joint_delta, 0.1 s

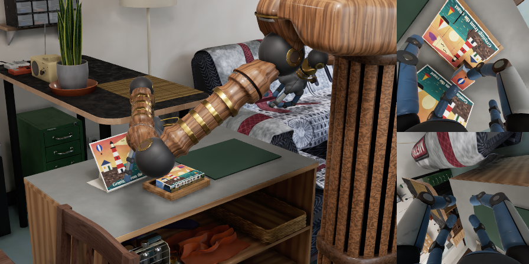R joints 63 78 -104 125 35 -56 -61, 721 -194 199, 67 23 -71, -61 71 -35, 50, tips 0 -35 179, 35 0 179, 0 35 178, -35 0 178. L joints 90 55 -90 117 65 -99 41, 525 443 96, 5 -15 -99, -96 -29 0, 33, tips 0 25 163, 116 0 177, 0 -27 163, -118 0 176. Torso joints 429. Base. Camera -1192 1175 857, 84 -44 -33, -47 -88 0

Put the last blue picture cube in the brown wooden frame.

R500500500500500500500499t500501500i500500500m500500500r500500500 L501499498498497501500485t500495497i500500500m500509495r500500500 B500500500
